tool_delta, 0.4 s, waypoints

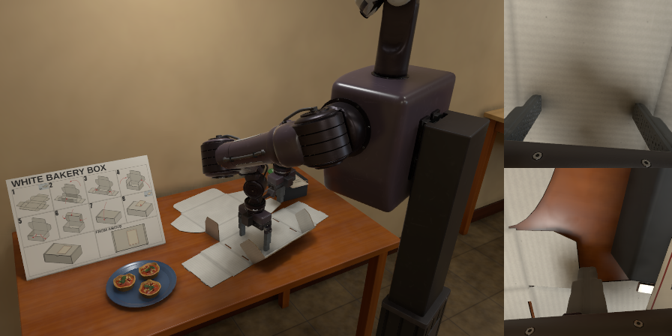R 126 840 1430, 0 100 7, 72 -5 70, 0. L 26 861 1194, 0 100 0, 70 0 -72, 105. Base. Camera 876, 1 44 90, 100 -2 0

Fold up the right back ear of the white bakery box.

R500506502501500500501 L498504512499500500501 B500500500
